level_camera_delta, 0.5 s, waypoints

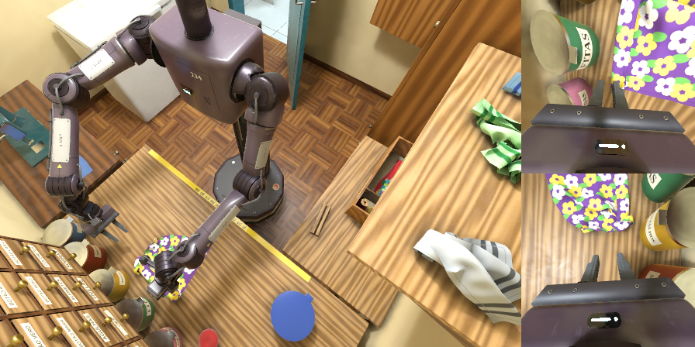R -577 929 175, 31 88 -35, -54 -14 -83, 32. L -377 954 -22, -31 88 -36, 48 47 74, 16. Base. Camera 1879, -3 91 41, 100 4 0

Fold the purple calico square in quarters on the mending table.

R500500500 L514484500503501499517 B500500500
